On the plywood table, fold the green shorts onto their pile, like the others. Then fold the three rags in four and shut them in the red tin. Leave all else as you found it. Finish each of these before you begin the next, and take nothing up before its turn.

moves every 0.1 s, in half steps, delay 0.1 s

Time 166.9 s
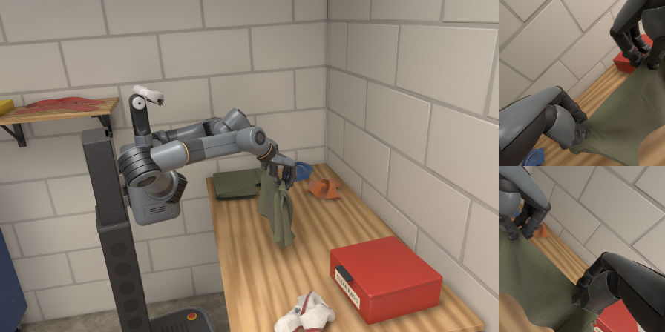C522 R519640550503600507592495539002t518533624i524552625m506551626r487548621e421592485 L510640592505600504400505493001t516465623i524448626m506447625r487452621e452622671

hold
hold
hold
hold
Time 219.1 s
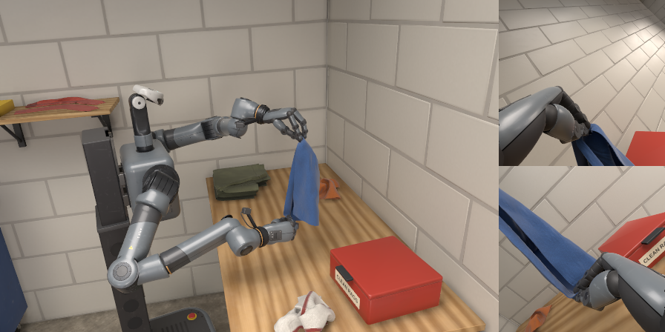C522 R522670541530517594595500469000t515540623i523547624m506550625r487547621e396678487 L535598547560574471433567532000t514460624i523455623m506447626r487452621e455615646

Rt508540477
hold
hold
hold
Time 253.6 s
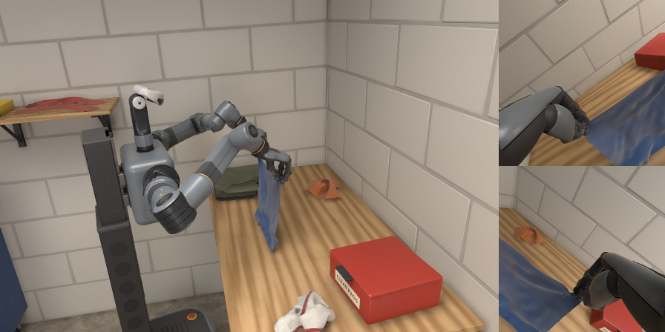C522 R518641559506599511596491528000t514543622i524548624m506551626r487547621e442621475 L504641627510599493401509486000t517460624i524447625m506453624r487452621e430626702

R531530508501500496500 L531530508
R533528508501500496500 L533528508502500498500
R533528508501502496500 L533528508501500496500
R531528508501502496500 L531526506
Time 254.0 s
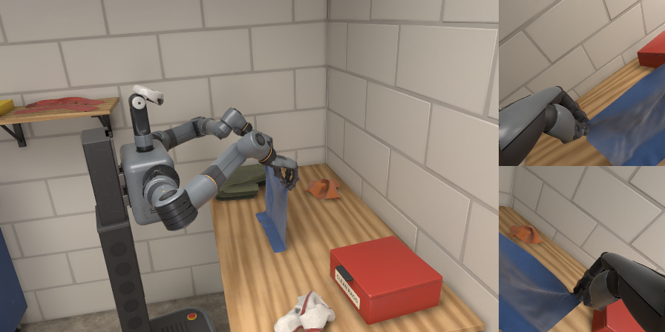C522 R525647561509599512595488528000t514543622i524548624m506551626r487547621e444619476 L511648628513599493402512486000t517460624i524447625m506453624r487452621e431629702

R531528508501500496500 L531528508499500496500
R533526506 L531528508499500496500
R533526506499500496500 L533528508499500496500
R533528508501500496500 L533528508499500496500
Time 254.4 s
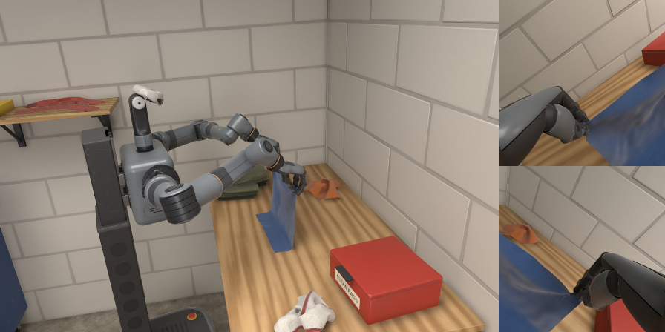C522 R532653563511599512595486527000t514543622i524548624m506551626r487547621e447615478 L518654630515599493402514486000t517460624i524447625m506453624r487452621e432633701

R531528508501500496500 L531528506501500496500
R531528508501500496500 L531526508
R533526508501500496500 L533526508499500496500e507510493
R533526508501500496500 L533528506499500496500e507506493
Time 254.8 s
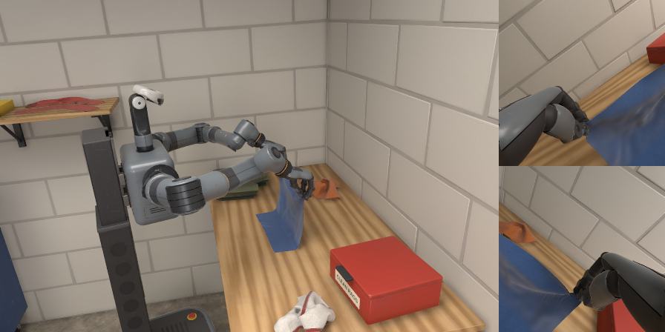C522 R539659564513598513595483528000t514543622i524548624m506551626r487547621e451611482 L525659631518598494402517486000t517460624i524447625m506453624r487452621e434636699

R533526508501500496500 L533526508501500494500
R533526508501500496500 L533526508
R533526508503500494500 L533526508499500496500
R533526508503502494500 L533528508499500494500
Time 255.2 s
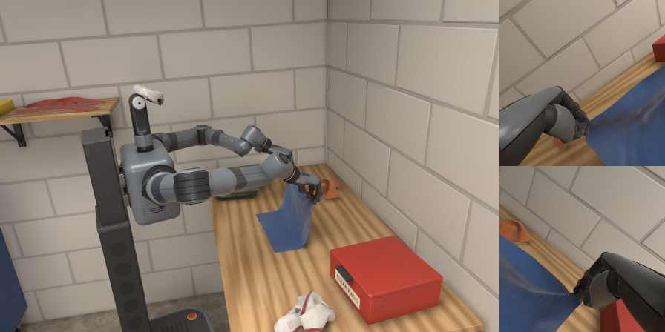C522 R547665566516598514594481528000t514543622i524548624m506551626r487547621e456607487 L533665633520598494403520487000t517460624i524447625m506453624r487452621e436638697

R533526508501502496500 L533526508501500494500
R533526508501500496500 L533526508501500494500
R533526508501500496500e525482533 L533526508
R533526508501500494500e525482537 L533528508501500496500
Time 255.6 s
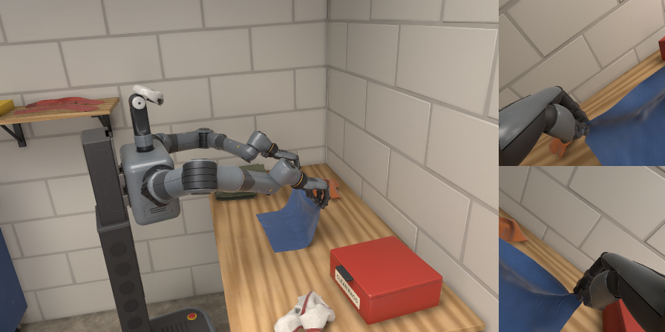C522 R554671567519597515594477527000t514543622i524547624m506551626r487547621e461603493 L540671635524597495404523487000t517460624i524447625m506453624r487452621e437642695

R531520508e523486533 L531524506501500494500
R519516504502500498500e515496518 L519514504
Re505500505 L506504501
hold
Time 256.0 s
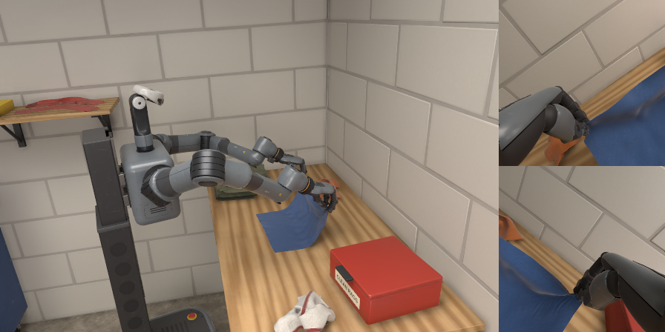C522 R560676569522596515593475527000t514543622i524547624m506551626r487547621e464601498 L546675636527596495404526487000t517460624i524448625m506453624r487452621e439644693

hold
hold
hold
hold
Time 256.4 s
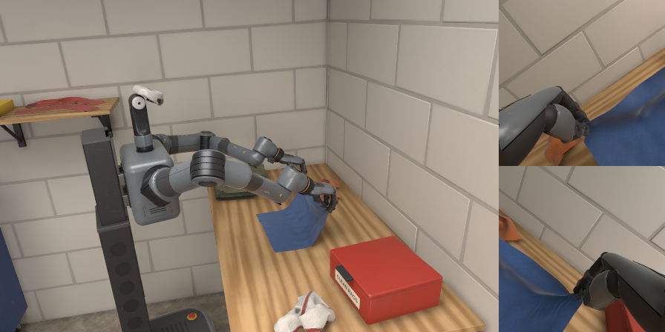C522 R560675569522596515593474527000t514543622i524547624m506551626r487547621e464601498 L545675636527596495404526487000t517460624i524448625m506453624r487452621e439644693

hold
hold
R477504495501500496500 L475504497499500496500
R454510490503500492500e475518461 L453508492501500492500
R444510489503500490500e470520458 L444510489501500492500
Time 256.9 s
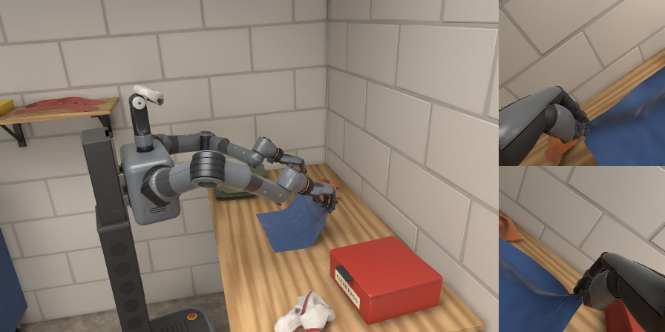C522 R557676568524596516592473527000t514543622i524547624m506551626r487547621e461603494 L542676636529596495405528487000t517460624i524448625m506453624r487452621e436646696

R444510491503500492500e470524460 L444510489501500492500
R446516489503500494500e471532462 L446516491501500492500
R448518491503500494500e469530462 L448520491501500492500
R450522491501500494500 L451522493501500494500
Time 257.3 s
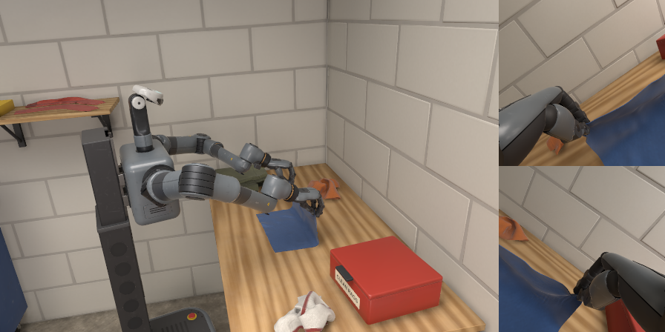C522 R545679566530594518590466526000t514543622i524547624m506551626r487547621e455609485 L531679633535594496407534487000t517460624i524448625m506453624r487452621e429650701

R451524493501500494500 L450524491501500494500e474516516
R450528491501500494500 L453524492501500494500
R452528490501500494500 L453526492501500494500
R455528492503500494500 L455530492501500494500
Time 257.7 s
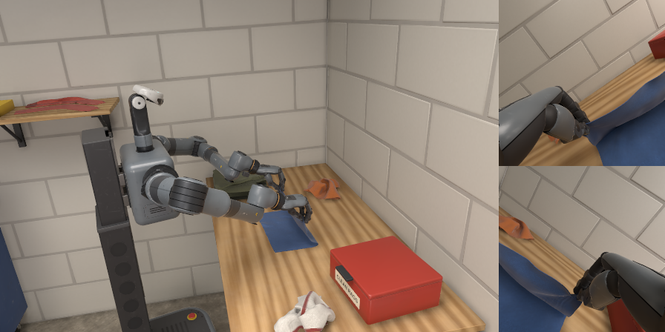C522 R534684564535592519589461525000t514543622i523547624m506551626r487547621e449616479 L520684632540592497409539487000t517460624i524448625m506453624r487452621e423655704

R457532492503500494500 L454532490501500494500
R458534491501500494500 L458534491501500494500
R458536491501500494500e482528484 L461536493501500494500e476522505
R460538491503500494500 L461538493501500494500e476520505
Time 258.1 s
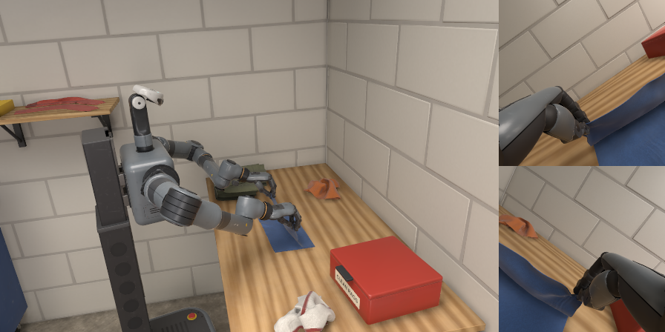C522 R525691562540590520586456525000t513543622i523547624m506551626r487547621e445621476 L511691630545590498411544488000t517460624i524448625m506453624r487452621e418660705

R463534493503500494500 L460534491501500494500
R475522495 L475520495
R492508499 L492508499
hold
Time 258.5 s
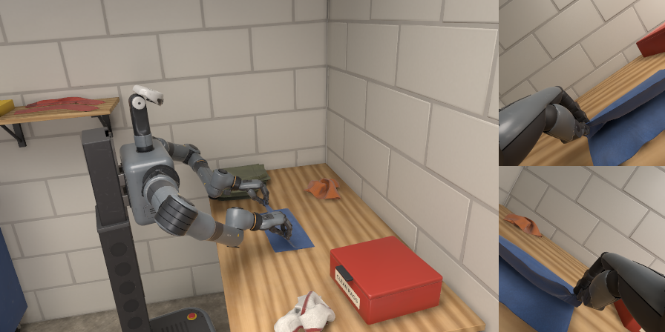C522 R519696561543588521585453524000t513543622i523547624m506551626r487547621e443624475 L504697629548588498413547488000t517460624i524448625m506453624r487452621e414664705

hold
hold
hold
hold
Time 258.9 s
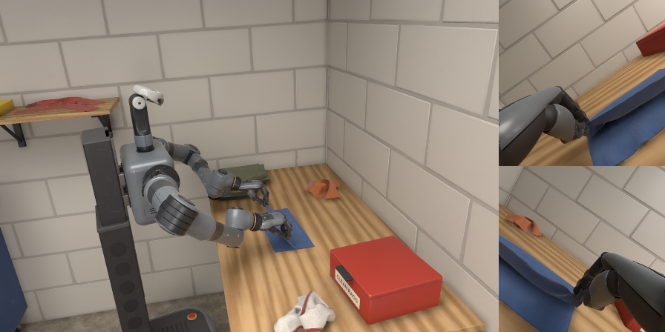C522 R519697561543588521585453524000t513543622i523547624m506551626r487547621e443623475 L504697629548588498413547488000t517460624i524448625m506453624r487452621e414664705

hold
R492510497502500498500 L492510499500500498500
R481520494503500496500 L482518498499500494500
R477522495503500494500e497510496 L476522499501500492500
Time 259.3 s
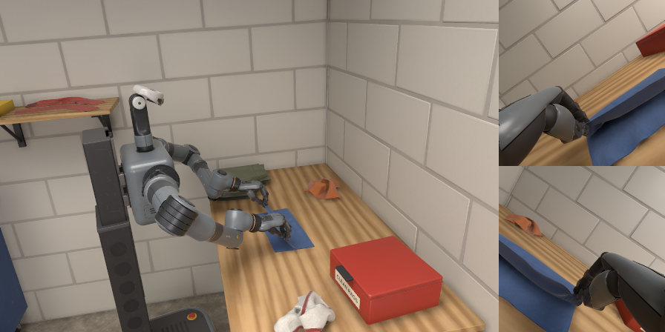C522 R517699561544587522584451524000t513543622i523547624m506551626r487547621e442625474 L503699628549587498413549488000t517460624i524448625m506453624r487452621e413665705

R477522495501500492500e499510496 L476522499501500492500
R479524495501500492500e493522493 L478524501501500494500
R481524494503500492500m500485491 L480526501501500494500
R481524492503500492500 L480526499503500492500
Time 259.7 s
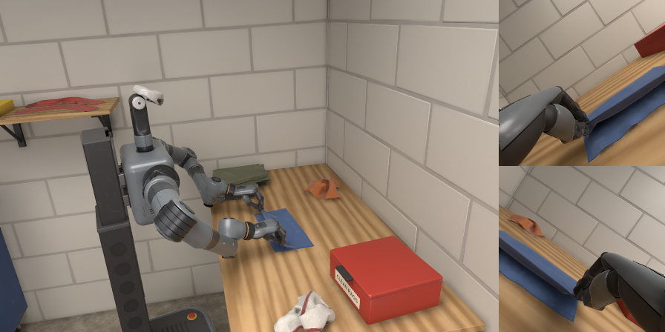C522 R513704560549584523581446523000t513543622i523547624m506551626r487547621e441630473 L498704628554584498416553488000t517460624i524448625m506453624r487452621e409669705

R481524492503500492500 L479522497503500490500
R487516496 L488514498
L496506501e500498500
Le502494502
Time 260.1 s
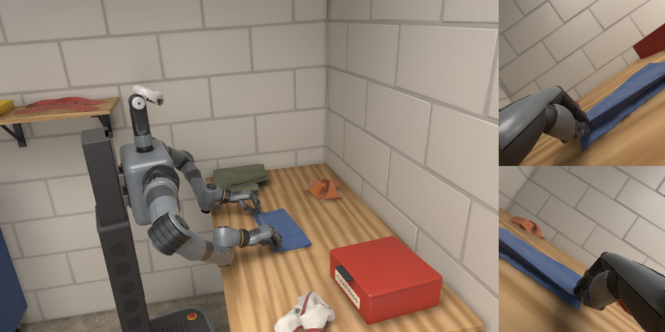C522 R510707559553581524579443522000t513543622i523547624m506552626r487547621e437636472 L495707628558582499419557489000t517460624i524448625m506453624r487452621e406671705

hold
hold
Rt509534481i498479488m500486492r500501500 L498498500t506462478i498524488m500510494
R498498500t506520490i499491495m500495495r499507501 Lt503476488i499513494m500501497r499494500
R496498499t504496499i501511501m500508498r498518502 L496498501t500500497i501495499m500487501r499487500
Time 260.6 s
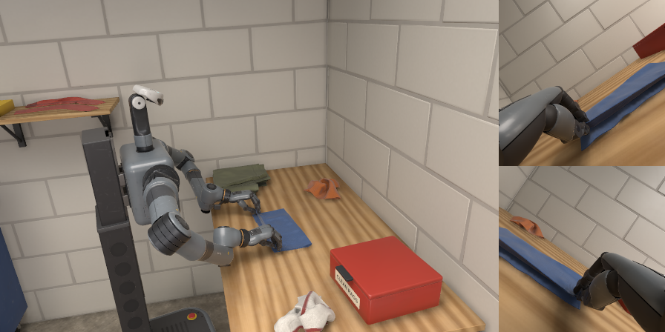C522 R510707559552582524579443522000t513543622i524548624m506552626r487549621e437635472 L495707628558582499419557489000t517459624i524447625m506453624r487451621e406671705

R496498499t503482502i502519501m500515499r498519500 Lt500514500i501488499m500484501r498482501
R496496499t503480502i502519501m500515499r499513499 L496498501t499518500i502484499m500485500r499489500
Rt502483502i501516500r499506499 L496498501t499517502i501486500m500485500r499491500
R496498501t501494500i501506500m500504500 L496498499t499507500i501494500m500492500
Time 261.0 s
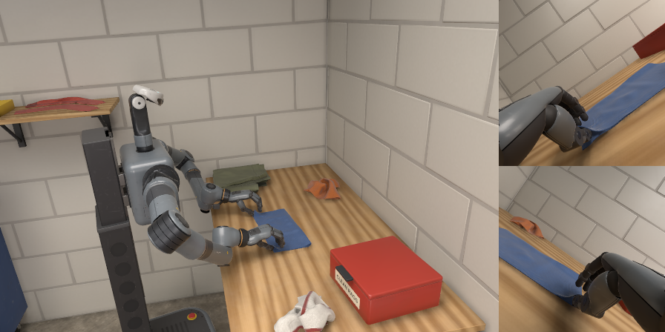C522 R509706559552582524579443522026t517526624i525567625m506568624r486567621e437634472 L494706628558582499419557489023t517473623i525432624m506435624r486435621e406671705

R496498501t500499500i500501500m500500501r500501500 L496498499t500501500m500496500
R496498499t500502500 L496498499t500499500i500502500m500501500
R496498499m500499500 L496498501
Rt500501500
